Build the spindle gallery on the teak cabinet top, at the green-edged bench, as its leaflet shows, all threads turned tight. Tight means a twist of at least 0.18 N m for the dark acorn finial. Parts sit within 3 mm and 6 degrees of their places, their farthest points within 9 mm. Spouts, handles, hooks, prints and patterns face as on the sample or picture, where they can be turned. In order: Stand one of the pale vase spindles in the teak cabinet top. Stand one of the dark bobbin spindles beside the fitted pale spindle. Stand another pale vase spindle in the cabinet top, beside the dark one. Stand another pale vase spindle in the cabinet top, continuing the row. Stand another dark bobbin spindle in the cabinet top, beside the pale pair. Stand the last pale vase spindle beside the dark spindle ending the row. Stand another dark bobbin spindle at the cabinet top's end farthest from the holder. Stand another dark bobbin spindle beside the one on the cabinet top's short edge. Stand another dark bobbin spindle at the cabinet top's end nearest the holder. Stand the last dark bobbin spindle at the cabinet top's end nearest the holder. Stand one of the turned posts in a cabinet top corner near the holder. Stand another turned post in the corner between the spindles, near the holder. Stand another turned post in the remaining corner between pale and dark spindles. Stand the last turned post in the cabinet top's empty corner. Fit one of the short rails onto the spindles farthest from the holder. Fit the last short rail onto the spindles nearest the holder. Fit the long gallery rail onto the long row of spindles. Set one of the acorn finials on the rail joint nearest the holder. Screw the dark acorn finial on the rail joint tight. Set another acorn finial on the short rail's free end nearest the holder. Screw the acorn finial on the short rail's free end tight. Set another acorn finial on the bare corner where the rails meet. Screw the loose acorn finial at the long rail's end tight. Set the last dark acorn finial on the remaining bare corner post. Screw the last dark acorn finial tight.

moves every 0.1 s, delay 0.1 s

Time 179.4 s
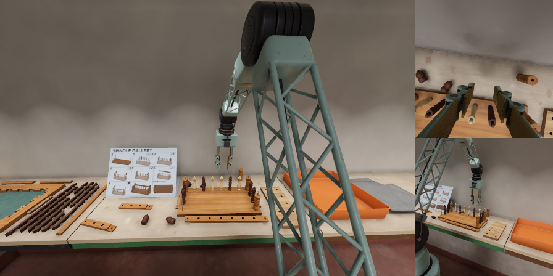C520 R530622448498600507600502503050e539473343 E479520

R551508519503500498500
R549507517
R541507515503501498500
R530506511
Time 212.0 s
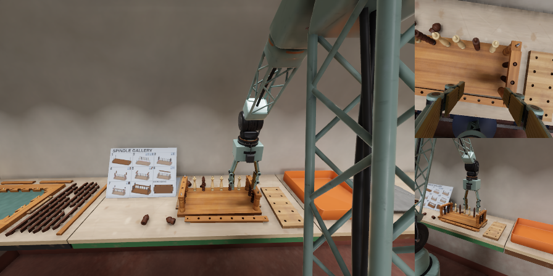C520 R544617394501600505600498502096e544454301 E479520

R462522471502501502500
R467531476502501502500
R476538482501500502500
R484540488501500502500
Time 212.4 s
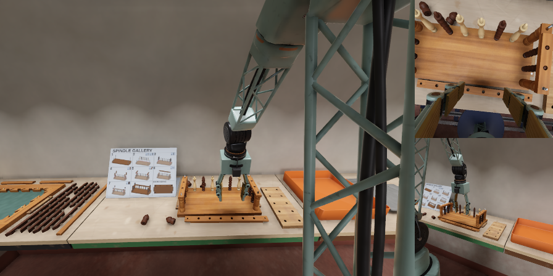C520 R528625382502599510600498501096e539453296 E479520

R493534495501500502500
R497524498501500502500
R500512499
hold
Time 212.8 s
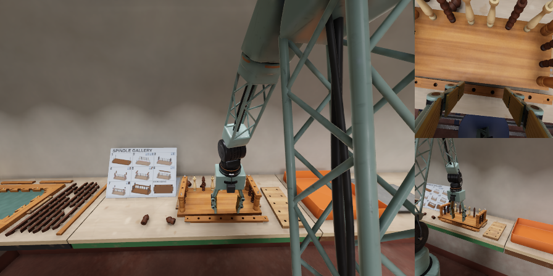C520 R524639379501599512600499501096e535456306 E479520

hold
hold
R500508500
R500516500
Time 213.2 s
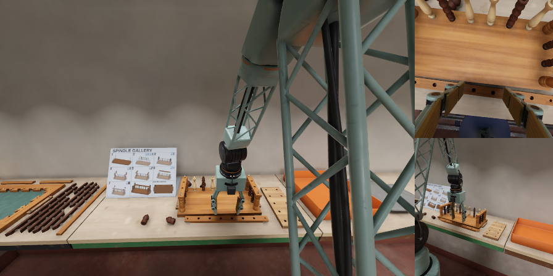C520 R524640378500599512600500501096e536456307 E479520

R500519501
R500516500
R500512500
R500509499
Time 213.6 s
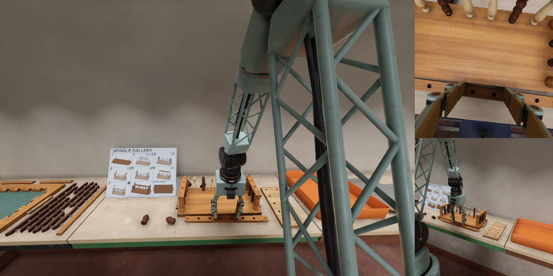C520 R524647379500599512600500501096e534459314 E479520

R500506494
R500506489
R501506484
R500504487
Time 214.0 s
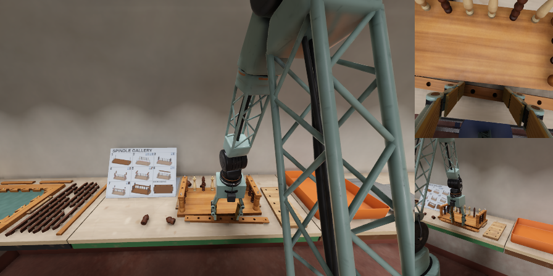C520 R524648377499599513600501500097e534459314 E479520

R501504491
R500504497500500500497
R500504499500500500508
hold
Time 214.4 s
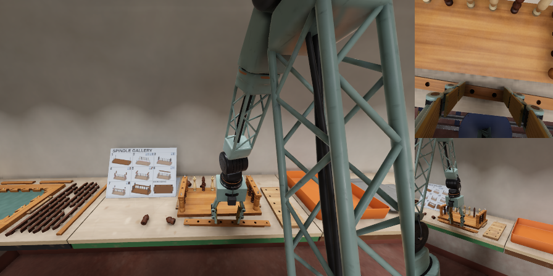C520 R524648373500599513600500501097e534458312 E479520

R500505499500500500500
hold
hold
R501496499
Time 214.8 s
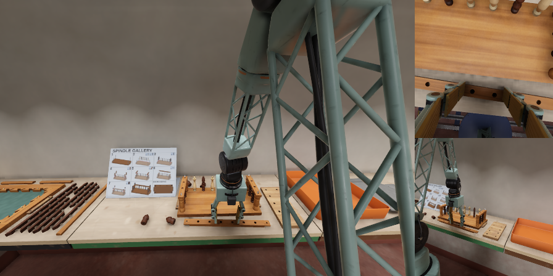C520 R524648373500599512600500501096e534458312 E479520

R501488499500499500490
R500485499500494500460
R500487501499488500460
R500493500498484500466
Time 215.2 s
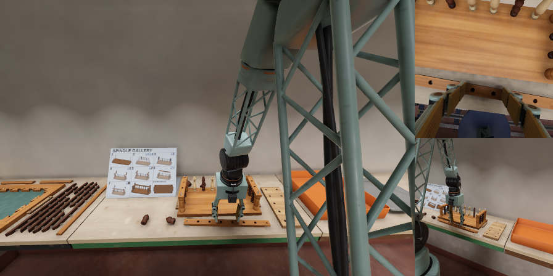C520 R524644373499599512600500504084e535456308 E479520

R500496500499482500500
R499497500499481500500
R500497500499481500500
R500497501498481499500
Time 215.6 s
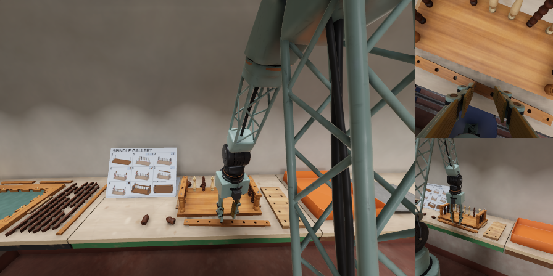C520 R524642373497599510596500529050e537456306 E479520

R500497500498481499500
R500497500499481499500
R500498499499481499500
R500498500499481499500
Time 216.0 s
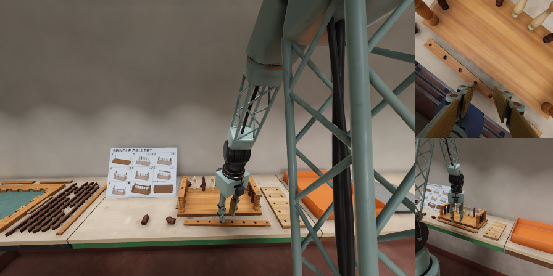C520 R524640373496600506583500555050e537456306 E479520

R500498500499481499500
R500499499499481499500
R500500499499481499500
R500502499499481499500
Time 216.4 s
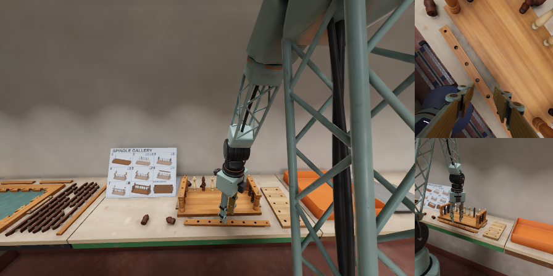C520 R524640372496600504564500577050e537456307 E479520

R500502499499481499500
R500503500499481499500
R500503500499482498500
R500503500500482498500
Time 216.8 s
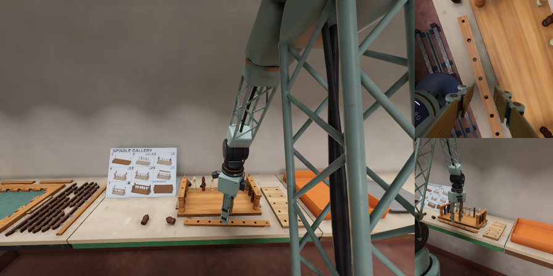C520 R524640372496600501540500592050e537456308 E479520

R500503499500481499500
R501502499500481499500
R500503500500483499500
R500502499500487499500
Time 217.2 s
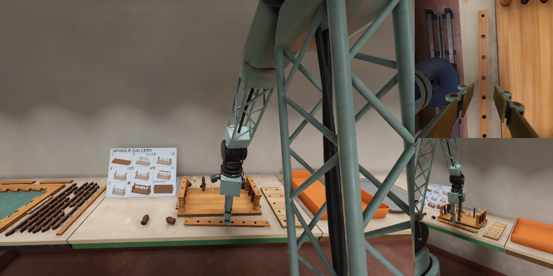C520 R524642372498600500513500599050e536457310 E479520

R500501500500492499500
R500500500500496499500
hold
hold
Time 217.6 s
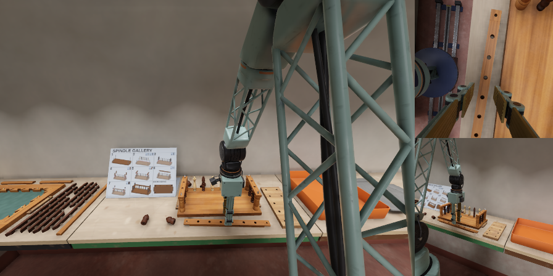C520 R524642372500600500499500600050e535457311 E479520

hold
R499505500500502500500
R498510499
R498515500500502500500
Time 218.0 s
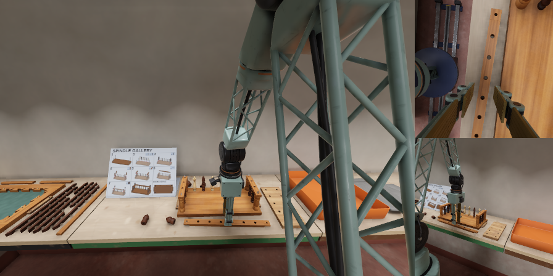C520 R524644372500600500501500600050e535457311 E479520

R499515500
R500515500
R500512499
R500507500
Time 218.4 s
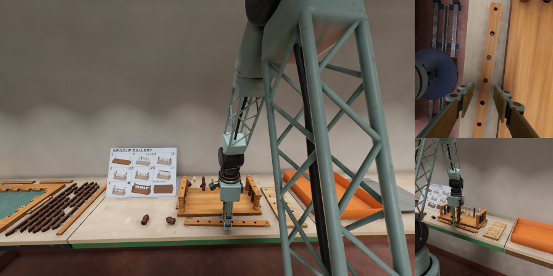C520 R524650372500600500502500600050e534460318 E479520

R500503500
hold
R500501501500500500460
R500500501500500500460
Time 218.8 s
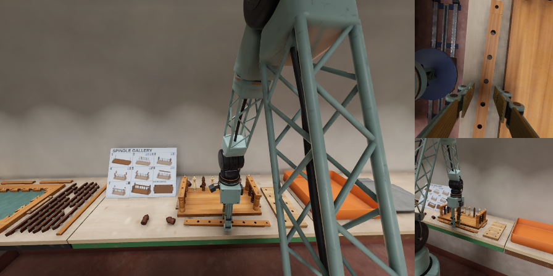C520 R524651371500600500502500600049e533461320 E479520

R500500501500500500460
R500500500500500500460
R500500500500500500466
hold
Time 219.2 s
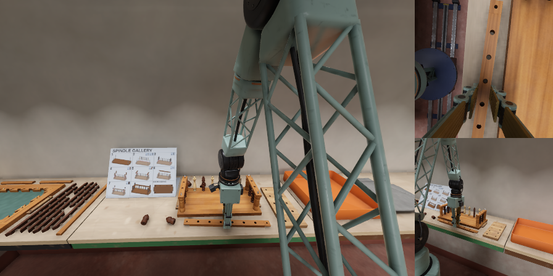C520 R524651372500600500502500600027e533461320 E479520

R500496500
R500488500
R500475500
R500462502
